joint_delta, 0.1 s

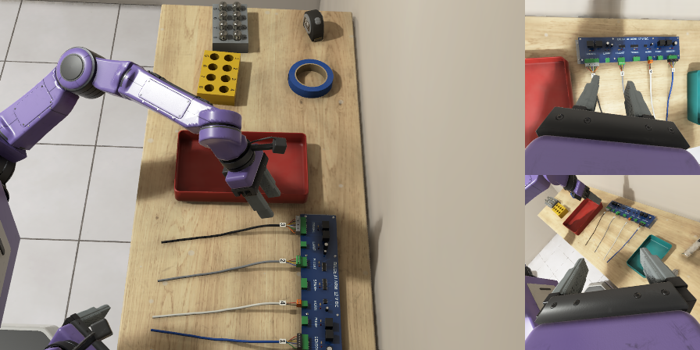R joints 151 73 79 103 105 94 -29, 431 -241 328, 47 64 -61, 73 -67 -13, 94. L joints 131 28 60 71 96 76 2, 667 149 160, 48 -17 -86, -24 -97 6, 46. Torso joints 516. Camera 614 -845 1559, 2 60 -80, 100 2 4

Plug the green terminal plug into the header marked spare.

R500500500500501500500500 L425354475350489529569500
